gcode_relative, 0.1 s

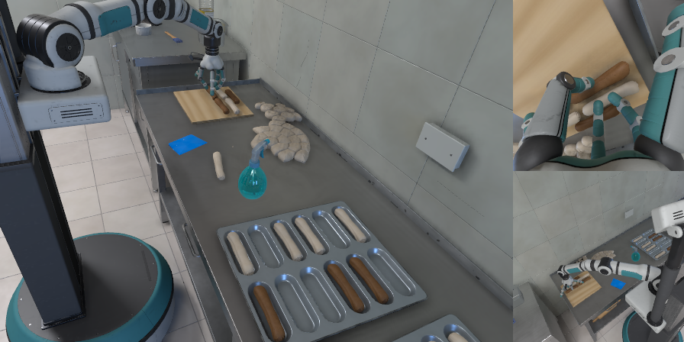R 641 454 812, 0 0 -100, 100 0 0, 33, tips 0 -24 147, 113 -37 129, 14 20 147, -15 19 147, -112 -36 129. Base. Camera 124 -1034 1467, 38 72 -58, 91 -42 8

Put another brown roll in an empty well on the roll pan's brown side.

G91 G1 X0.0 Y0.0 Z0.5 A0.0 B0.0 C0.0 S32.7
